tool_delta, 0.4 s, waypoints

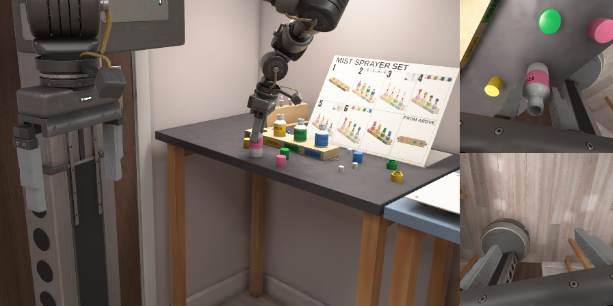R -180 217 572, 0 100 0, -52 0 -86, 110. L 83 384 1432, -20 98 6, -31 0 -95, 37. Base. Camera 447, 0 29 96, 100 -1 0

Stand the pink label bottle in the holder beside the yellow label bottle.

R500501500 L496494483500500500463 B500500500
